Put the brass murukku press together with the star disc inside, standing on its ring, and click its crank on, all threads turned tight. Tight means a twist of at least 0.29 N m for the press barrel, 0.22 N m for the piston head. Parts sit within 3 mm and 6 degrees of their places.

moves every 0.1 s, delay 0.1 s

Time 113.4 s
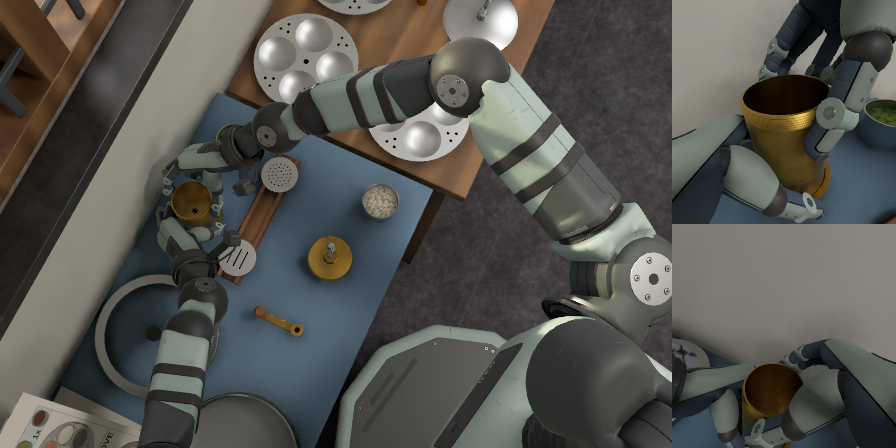C577 R451794332469578446413500550060t512498605i520570606m506572605r491534555e544713347 L451813333529574560590501456064t513500605i519424606m506423605r491464546e456736235

R505499496501540500500t500501500i500504500m499502500e480495479
R503498496501527500500t500498500i500508500m500508500
R502499497501513500500t500496500i500510500m500511500
R500500499500500500500t500496500
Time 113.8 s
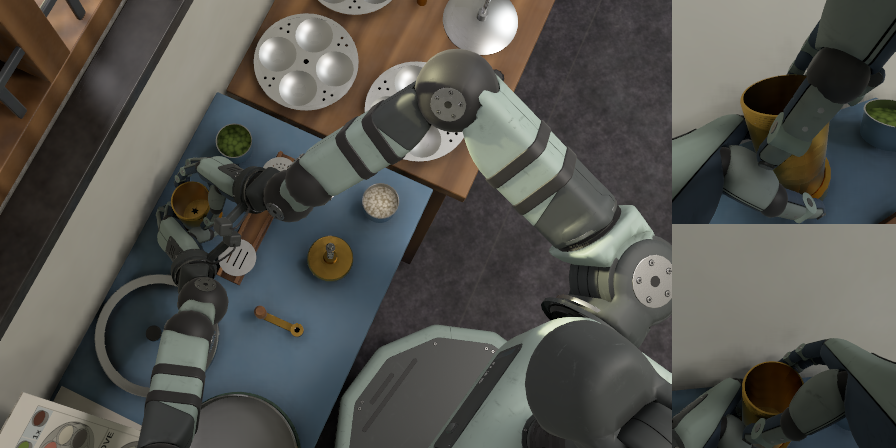C577 R452794332445579473456500590064t512499605i520576606m505575606r491534555e538709340 L451813332529574560590501456064t513500605i519424606m506423605r491464546e456736235

R499501501500488500500
R499501503500476499500
R497500503499461499500
R496498503499452500500t500502500i500498500m500498500
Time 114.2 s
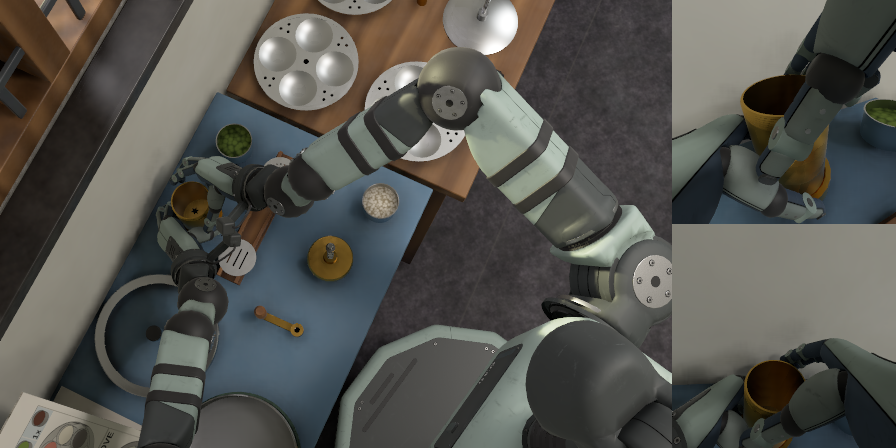C577 R452795332450579465443500582076t512495605i520583606m505584606r491534555e541709342 L451813332529574560590501456064t513500605i519424606m506423605r491464546e456736235

R496498503500451501500t500504500i500496500m500496500
R496498502500454501500t500504500m500496500
R497498500500459500500t500503500i500496500m500496500 Lt502460494
R498499499500467500500t500503500i500496500m500496500
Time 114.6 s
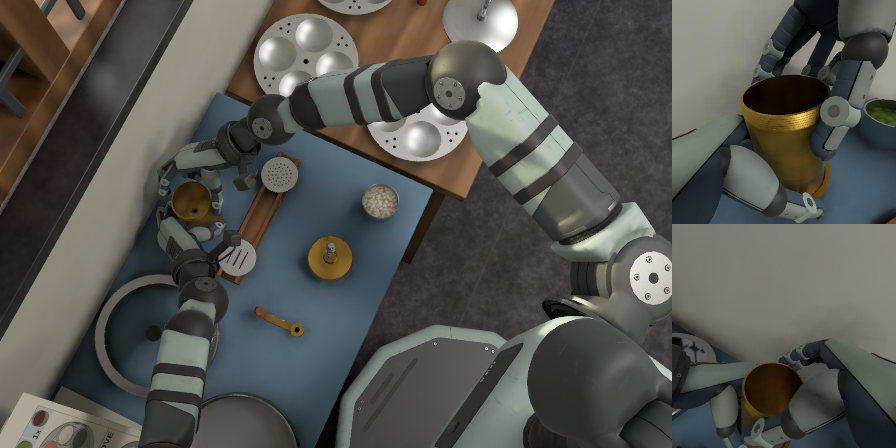C577 R451794333484579441403500526069t513498605i520579606m505580606r491534555e542718346 L451813333529574560590501456064t513500605i519424606m506423605r491464546e456736235

R499499499500481500500t500503500m500496500
R502500499500495500500t500503500i500496500m500495500
R502499499499508500500t500503500i500496500m500495500
R503499499500518500500t500498500i500496500m500495500
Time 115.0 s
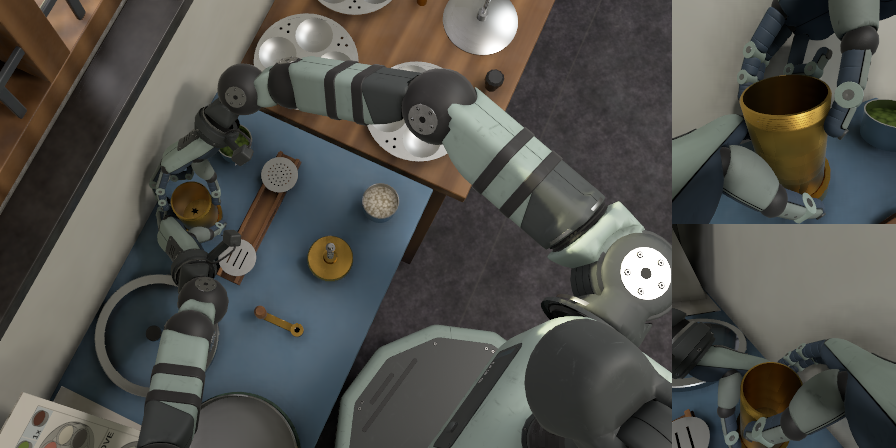C577 R451794333503579439400500495061t512502605i520575606m505575606r491534555e537729344 L451813333529574560590501456064t513500605i519424606m506423605r491464546e456736235

R504499498500528500500i500496500m500495500
R504499498500538500500i500496500m500495500
R506500498500544500500t500499500i500500499m500500499e511472501
R507501497501549500500t500506501i500499500m500497499e501479493
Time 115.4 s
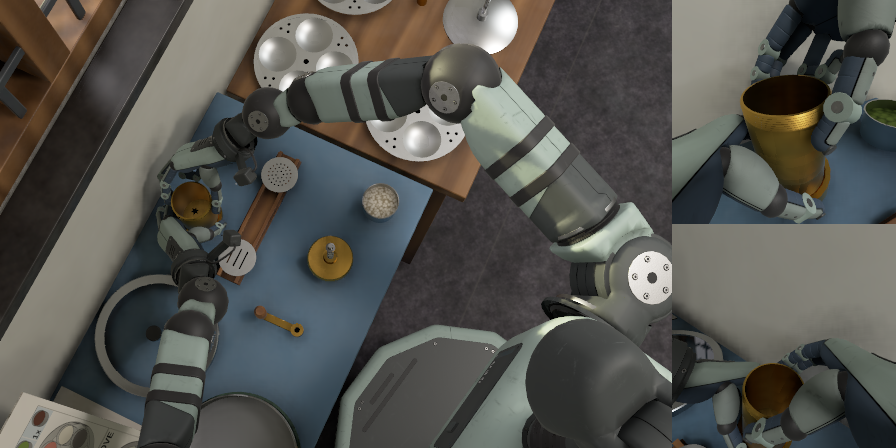C577 R451794332479579442406500534058t512500605i520570606m505571606r491534555e543716346 L451813333529574560590501456064t513500605i519424606m505423605r491464546e456736235

R507501496501550500500t501508501i500498500m500496499r500500499e487487483
R504499496501541500500t500503500i500501501m499500500
R503498496501528500500t500495499i499508500m500508500r500499500
Rt500492499i499511500m500511500r500500501
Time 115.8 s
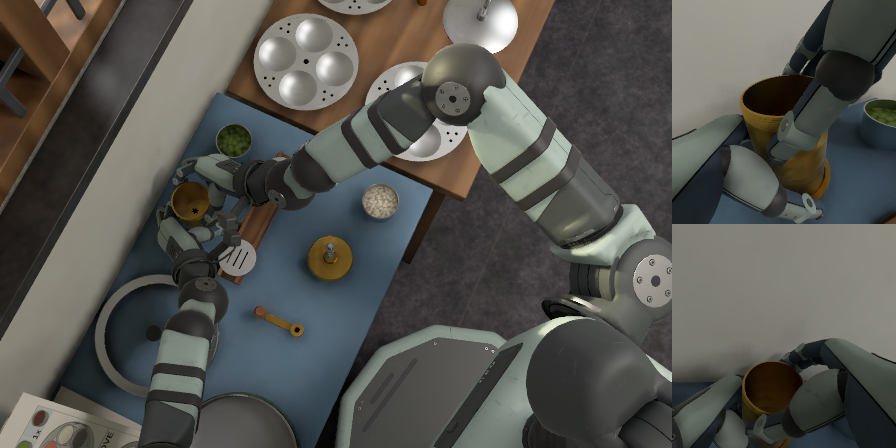C577 R452794332447579468449500586056t512504605i520572606m505572605r491534554e540709341 L451813332529574560590500456064t512500605i519424606m505423605r491464546e456736235

R500500499500500500500m500510500
R499501501500488500500t500496500m500505500
R499501502500476500500
R497500503499461499500
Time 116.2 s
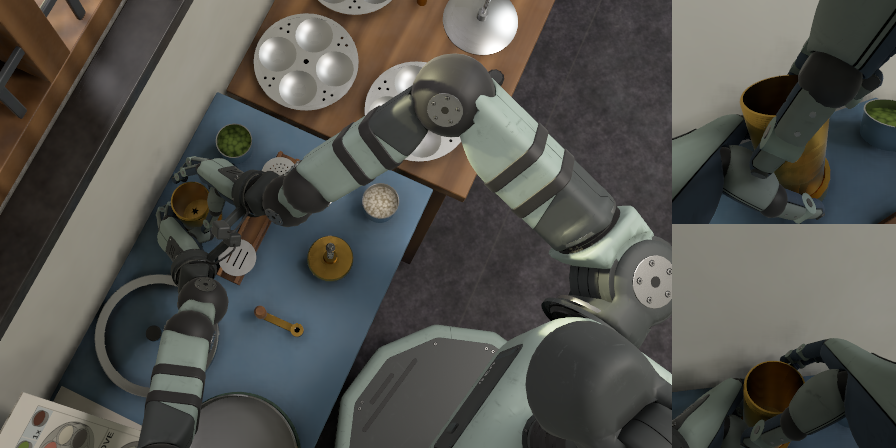C577 R452794332446579470452500588075t512496605i520583606m505583605r491534555e539709340 L451813332529574560590500456064t512500605i519424606m506423605r491464546e456736235

R495498504499451500500t500502500i500498500m500498500
R496497503500450501500t500504500i500496500m500495500
R496498502500454501500
R496499500500460500500t500503500i500497500m500495500
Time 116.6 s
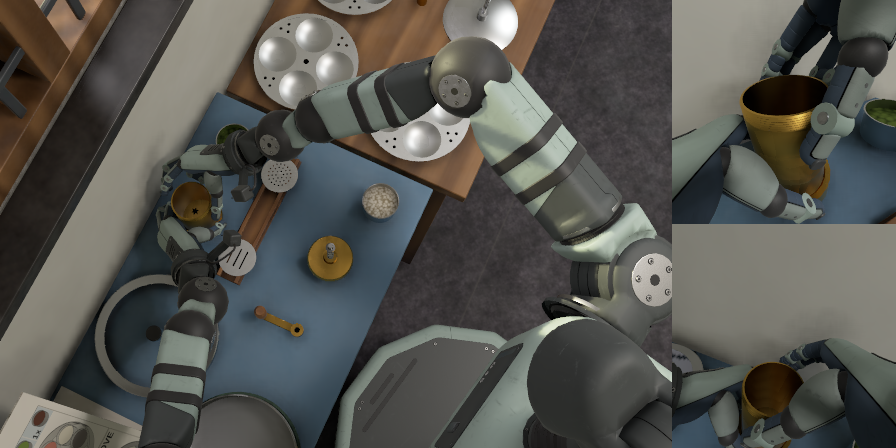C577 R451794332475579444409500541071t512498605i519581606m505581605r491534555e543714346 L451813332529574560590500456064t512500605i519424606m505423605r491464546e456736235

R498499500500467500500t500503500i500497500m500495500
R500499499500481500500t500503500i500497500m500495500
R502500499500495500500t500498500i500497500m500495500
R502499499500508500500i500497500m500495500
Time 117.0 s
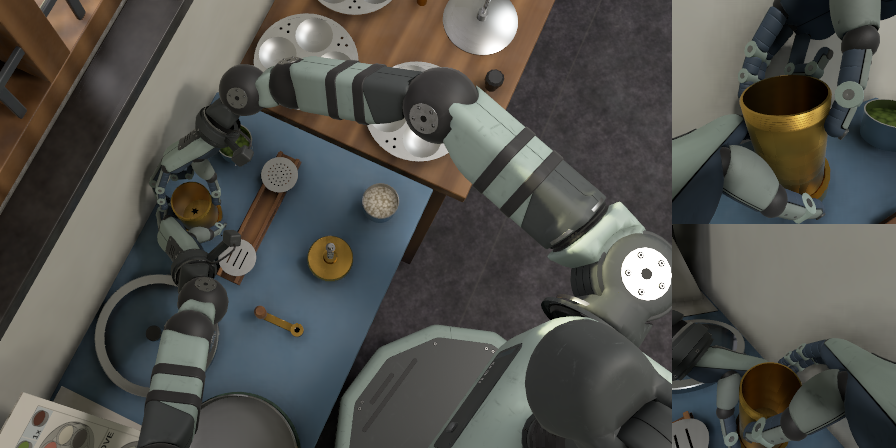C577 R451794333503579439400500496062t512501605i519577606m505575605r491534555e537729344 L451813332529574560590500456064t512500605i519424606m505423605r491464546e456736235

R503499499500518500500t500498500i500497500m500495500
R504499499500528501500t500499500i500497500m500495500
R505500499500538501500t500499500i501497500m500499500
R506500498500544500500i501496500e509472500
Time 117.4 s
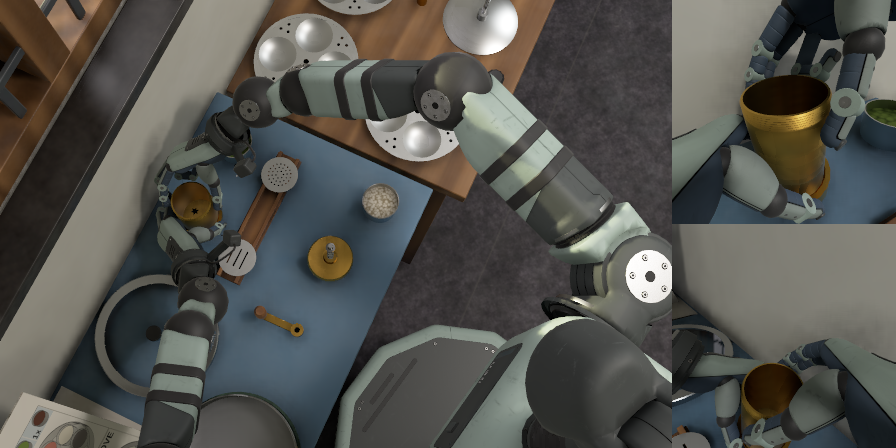C577 R451794332488579440402500520061t512498605i519573606m505570606r491534555e541720346 L451813332529574560590500456064t512500605i519424606m505423605r491464546e456736235

R506500496500549499500t500499500e500478492
R506500495500549499500t500502500i500508500m500509500
R505499495501541500500t500498500i499514499m500515499
R503499496501528501500i499514499m500514499
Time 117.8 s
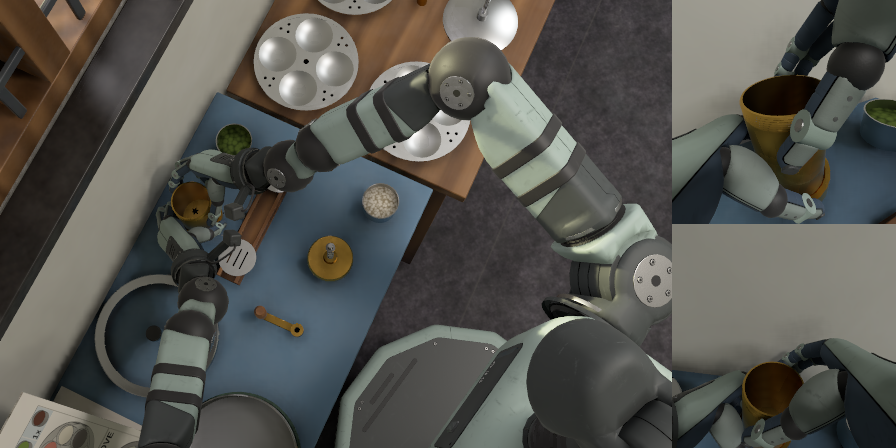C577 R452794332453579461437501578063t512498605i521573606m505574606r491534555e542709343 L451813332529574560590500456064t512500605i519424606m505423605r491464546e456736235

R500499498i500506499m500505499
R500500500500499500500i500499500m500499500
R500500501500488499500 Lt501461494m500520497
R499500502500477499500
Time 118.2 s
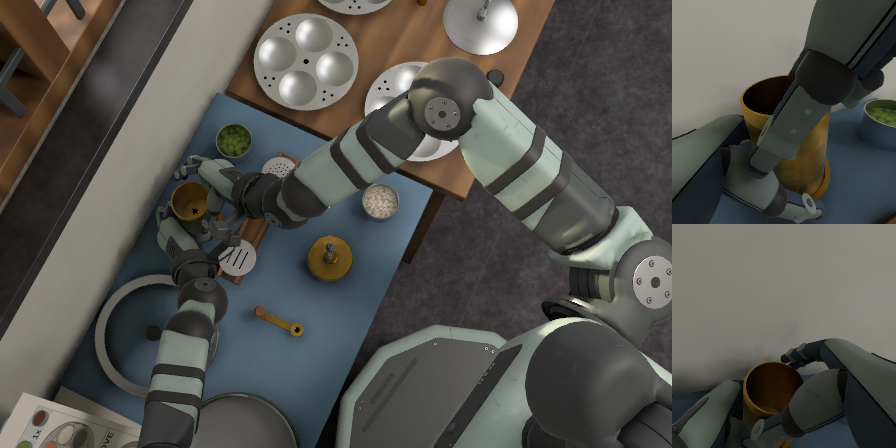C577 R452794332444579473456500590077t512495605i520585605m505585605r491534555e538709338 L451813332529574560590500456064t512500605i519424606m505423605r491464546e456736235

R497500503500463500500
R496499504499453500500t501501500i500497500m500498500
R496498503500451501500t501504500i500494500m500495500
R496498502500453501500i500494500m500495500
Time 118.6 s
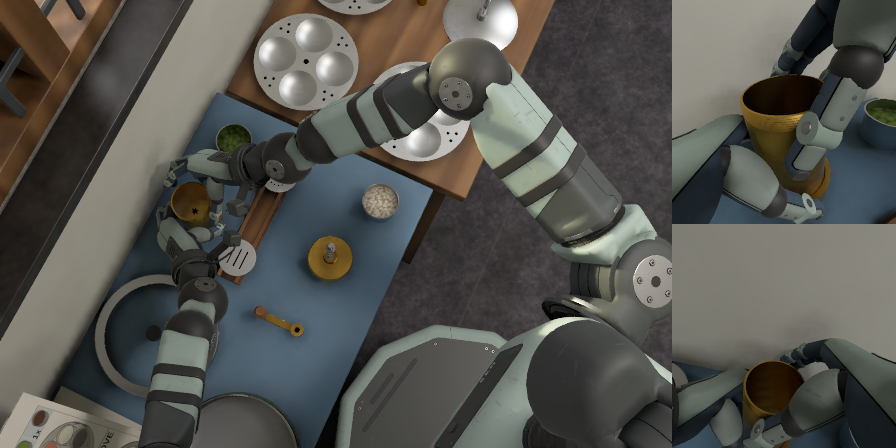C577 R451794332465579450419501559075t512496605i520582605m505583605r491534555e543711345 L451813332529574560590500456064t512500605i520424606m506423605r491464546e456736235

R496499500500460500500t500504500i500495500m500495500
R498499500500467500500t500503500i500494500m500495500
R500499499500479500500t500504500i500494500m500495500
Rt500498500i500494500m500495500
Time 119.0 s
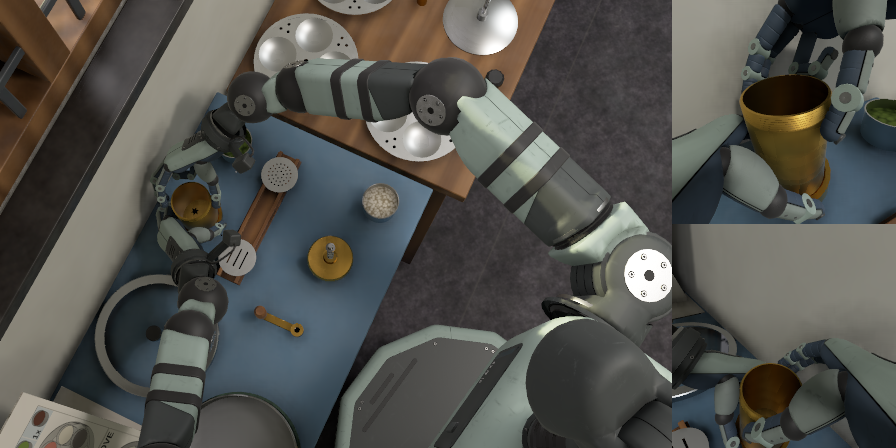C577 R451794333499579439400500502063t513500605i520575605m505577605r491534555e538726344 L451813332529574560590500456064t512500605i519424606m506423605r491464546e456736235

R502499499499500500500i500494500m500495500
R502500499i500499500m500495500
R501500499500501500500m500495500
Rt500503500i500498500m500498500
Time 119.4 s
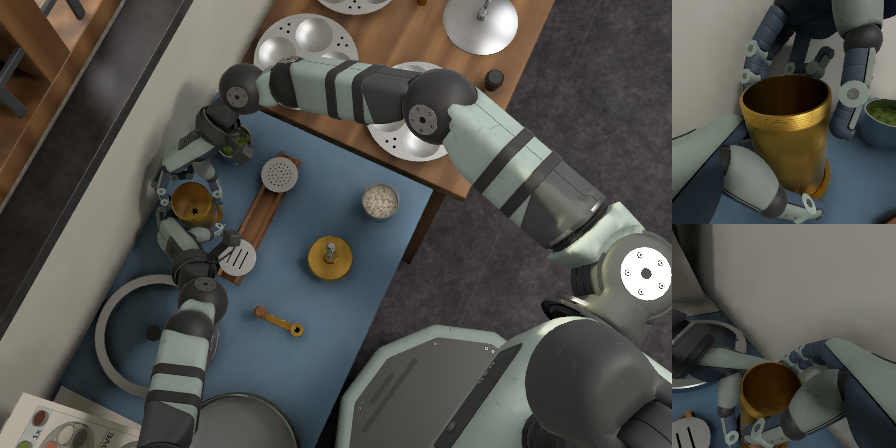C577 R451794333503579439400500496060t513499605i520571605m505571605r491534555e537729344 L451813332529574560590500456064t512500605i519424606m506423605r491464546e456736235

Rt500512501i500493500m500495499r500500498
Rt500520500i499490499m500491498
Rt501520500i499489499m500490498r500500497
R502499499500501500500t502531497i498484498m500485497
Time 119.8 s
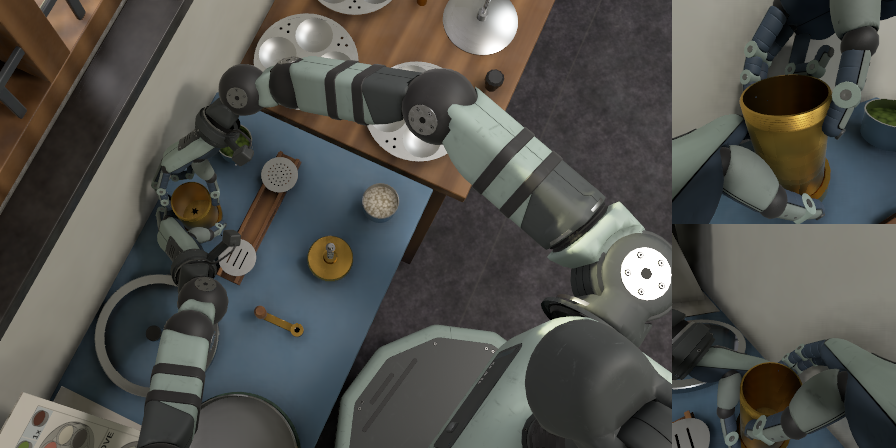C577 R451794333502579439400500496054t513503605i520569605m505569605r491534554e537729344 L451813332529574560590500456064t512500605i519424606m506423605r491464546e456736235

R503500499500503500500t502534495i498482497m499484496r500500498
R503500499500506500500t503536493i498480496m499482495r500500498
R503500499500510500500r500500498
R503500499500512500500r500500498
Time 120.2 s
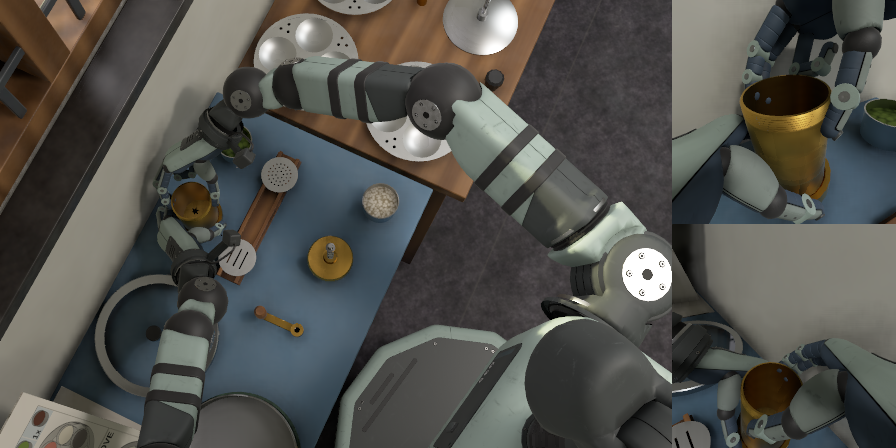C577 R451794333499579439400500502052t511504605i520569605m505569605r491534551e538727344 L451813332530574560590500456064t512500605i520424606m506423605r491464546e456736235

R503500500500512500500r500501498
R503501500500510500500 Lt504460495
R502501499500508501500t508535494r500501498
R502501499500506501500
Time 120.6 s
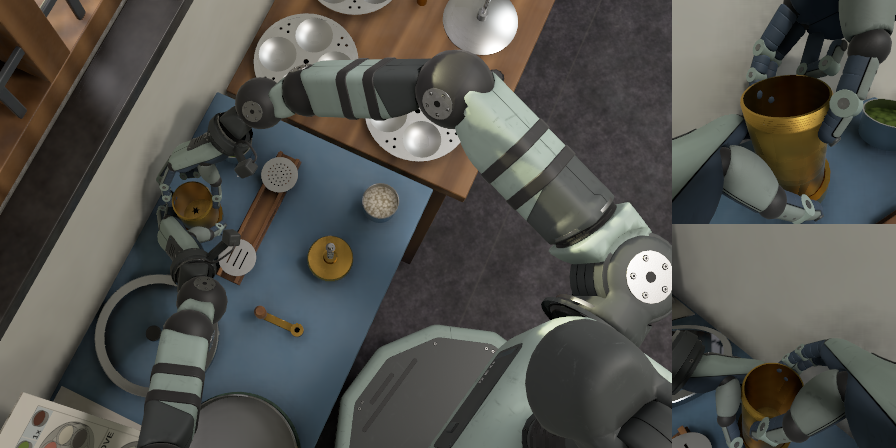C577 R451794332490579439401500516052t508504605i520569605m505569605r491535549e541720346 L451813333530574560589500455064t511500605i520424606m507423605r491464547e456736235

R502501500500505500500
R501501500500506500500t510535494r500501499
R501501499501506500500 Lt506460494
R502501499501506501500
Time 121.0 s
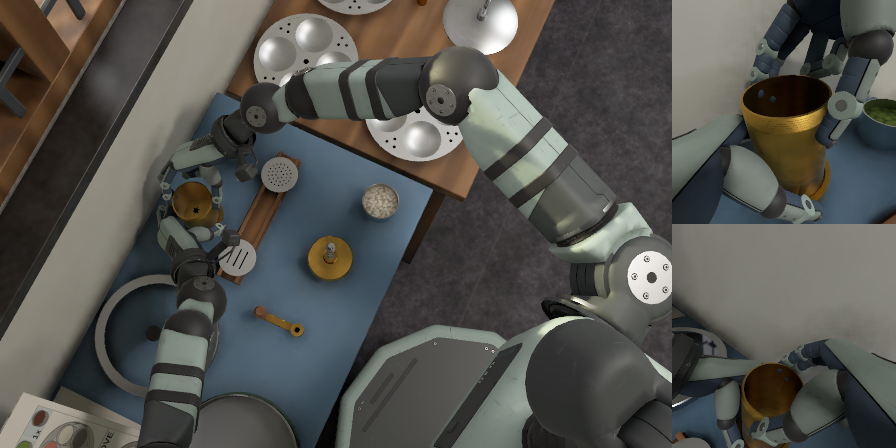C577 R451794333487579440403501522052t509504605i520569605m505569605r491536547e541719346 L451813333531574560589500455064t511500605i520424606m507423605r491464547e456736235

R501499499500500500500t511536494m499481495 L501499499500500500500
hold
hold
hold
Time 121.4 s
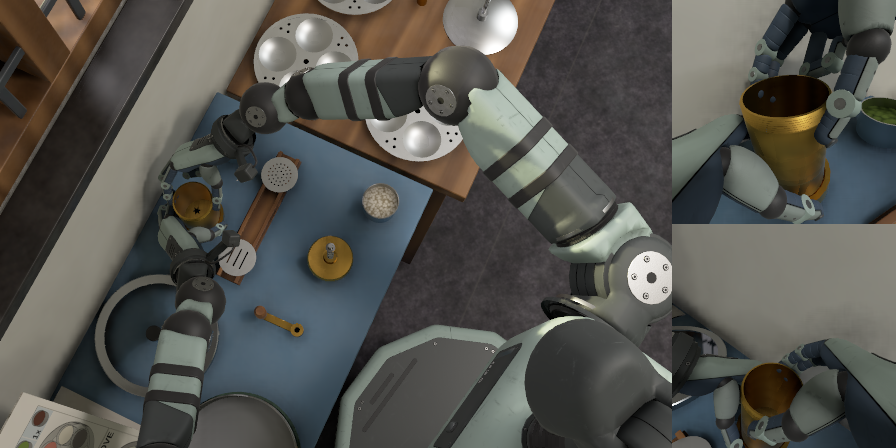C577 R452794333487579440402501522052t510504605i520569605m505569605r491536547e541718346 L451813333532574559589499454064t511500605i520424606m507423605r491464546e456735235

Lt507460494
Rt510533495i498482497m499483495
Rt505515500i499492500m500492499
R501499499500503500500t500499500i500501500m501500500
Rm500501500
R501499499500501500500 L500499500
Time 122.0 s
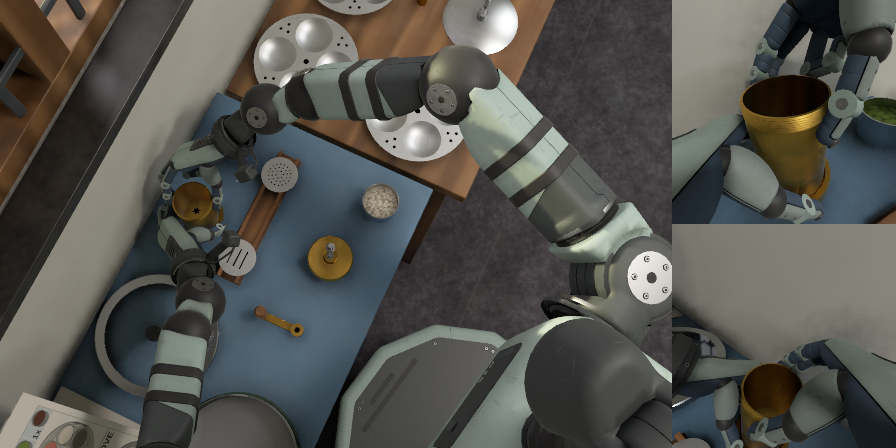C577 R452794333486579440403501523056t509502605i520570605m506571606r491536547e541718346 L451813332531574559589499454064t512500605i520424606m506423605r491464546e455735234

Rt501500500i499500500m499500500
R501499500500501500500t501498500i500501500m500501500
R502497500t501494500i500506500m500506500r500499501
R502495502500499501500t501491499i500514499m500513499r500499504
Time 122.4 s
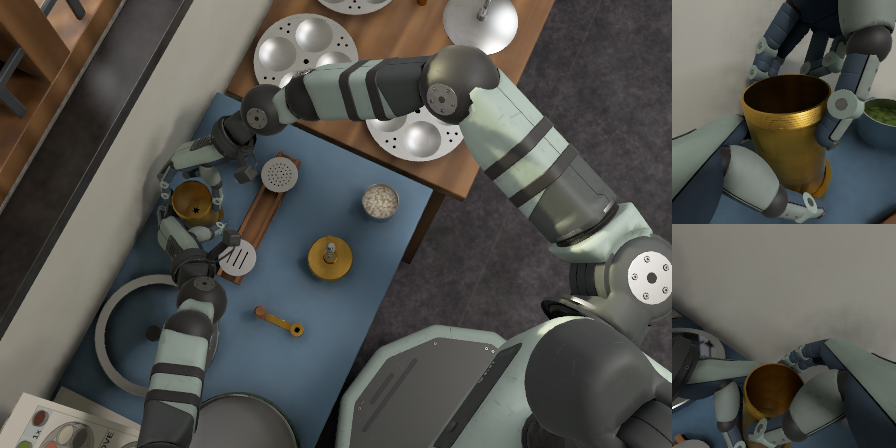C577 R451794333486579440403501524059t511501605i520572605m505573606r491536547e541717346 L451813333530574560589500455064t514500605i519424606m506423605r491464546e456735235

R505489505t501490499i500516499m500515499r500498505
R509481508501500500500t501493499i500509500m500512500r500498505
R520474507t501496499i500504499m500506500r500499504
R534473505501501500500r500500503
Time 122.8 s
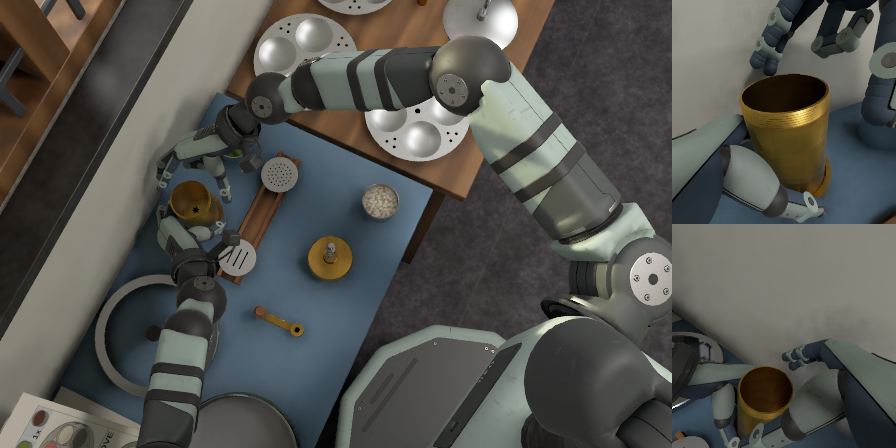C577 R454788335486579441403500523081t512490603i520588605m505589605r491534553e544714347 L451813333530574560589500455064t515500605i519424606m506423605r491464546e456735235

R544480501501501500500r500500502
R549490495501501500500 Lt502461494
R549501491501501500500
R549508488501501499500
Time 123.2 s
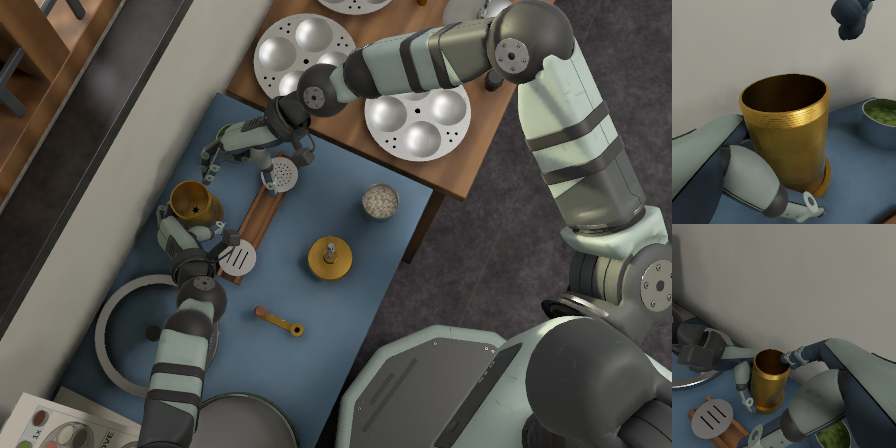C577 R473781335484580442403499525081t512489603i520586605m505590605r491534555e558700350 L451813333530574560589500455064t515500605i519423606m506423605r491464546e456735235

R547514486501501499500
R546518485
R543523484501501500500 Lt501461494
R539526483
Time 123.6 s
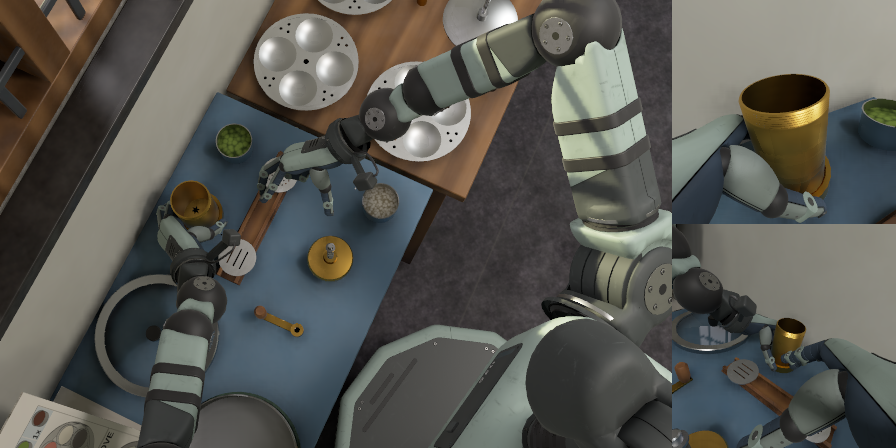C577 R493788329484581444404499527081t512489603i520586605m505590605r491534555e570697353 L451813333530574560589500455064t514500605i519423606m506423605r491464546e456736235

R530526484501501499500
R519522486
R510515489
R504508493
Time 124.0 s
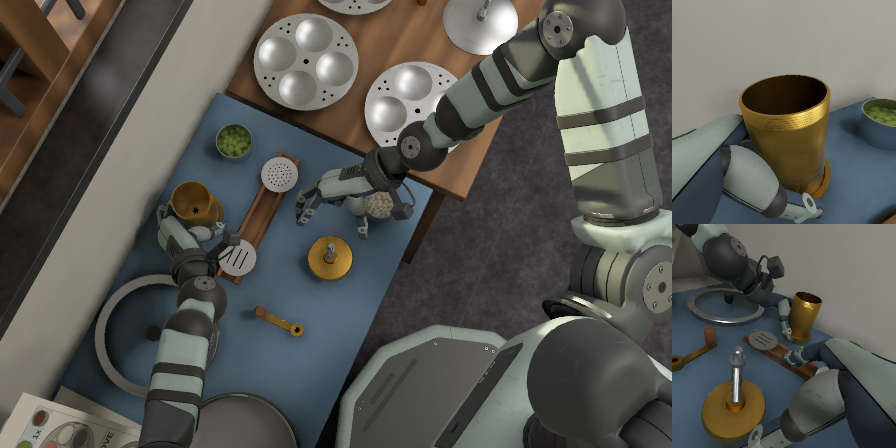C577 R504799322483582445404500529081t512489603i520586605m505590605r491534555e573703357 L451813333530574560589500455064t513500605i519423606m506423605r491464546e456736235

R501503497
hold
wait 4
Lt501461494
hold
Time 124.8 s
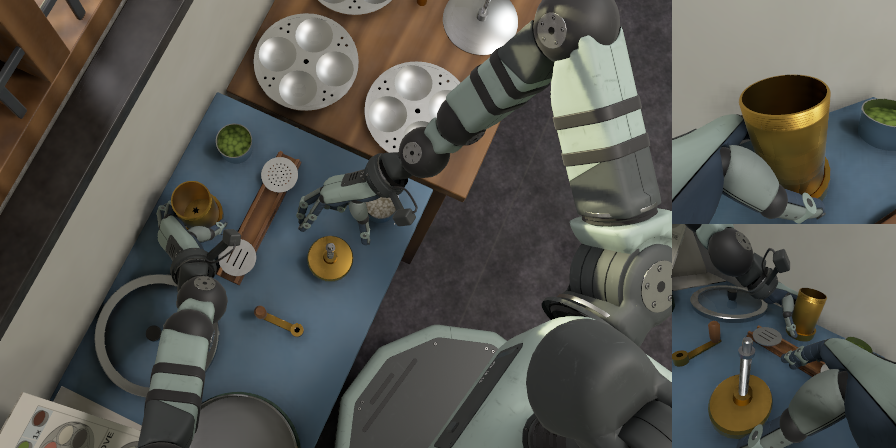C577 R505800322483582445404500529081t512489603i520586605m505590605r491534555e572704357 L451813333530574560589500455064t513500605i519423606m506423605r491464546e456736235

hold
hold
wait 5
R500500497
R500500494
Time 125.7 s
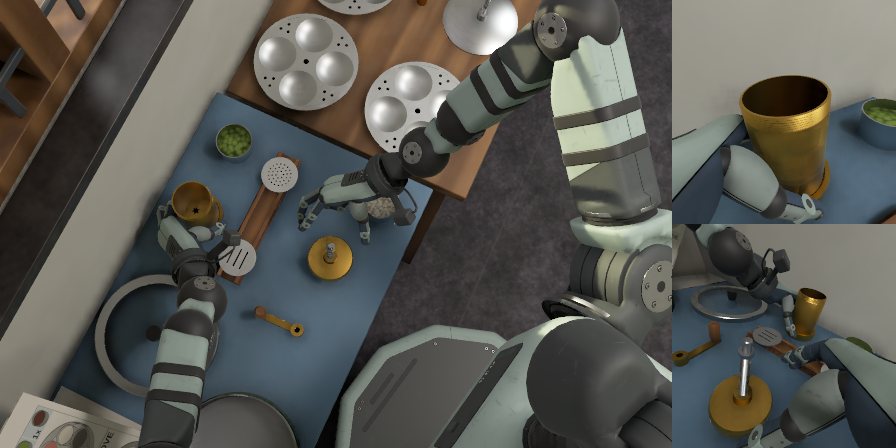C577 R505800322483582445404500529081t512489603i520587605m505590605r491534555e572704357 L451813333530574560589500455064t512500605i519424606m506423605r491464546e456736235

R499501490
R498504487
R497508485
R498510485
